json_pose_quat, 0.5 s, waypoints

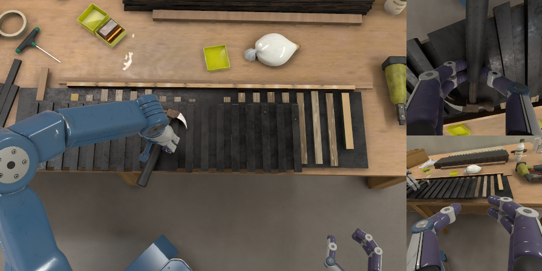R 613 -115 179, 52 78 -34, 81 -58 -9, 44, tips 0 -31 146, 12 30 146, -12 30 147. L 480 380 57, 1 2 -100, -41 91 1, 22, tips 0 20 146, 12 -20 147, -12 -19 147. Camera 362 89 1136, 19 20 -96, 72 -70 0
{"right": {"position": [0.613, -0.115, 0.179], "rotation": [0.296, -0.739, -0.352, -0.492], "gripper": 0.044, "thumb": [0.000, -0.031, 0.146], "index": [0.012, 0.030, 0.146], "middle": [-0.012, 0.030, 0.147]}, "left": {"position": [0.480, 0.380, 0.057], "rotation": [0.006, -0.209, 0.978, 0.006], "gripper": 0.022, "thumb": [0.000, 0.020, 0.146], "index": [0.012, -0.020, 0.147], "middle": [-0.012, -0.019, 0.147]}}

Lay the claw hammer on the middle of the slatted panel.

{"right": {"gripper": 0.045, "index": [0.012, 0.031, 0.146], "middle": [-0.012, 0.030, 0.146]}, "left": {"rotation": [0.007, -0.209, 0.978, 0.006], "gripper": 0.045, "thumb": [0.000, 0.032, 0.145], "index": [0.012, -0.031, 0.147], "middle": [-0.012, -0.032, 0.147]}}
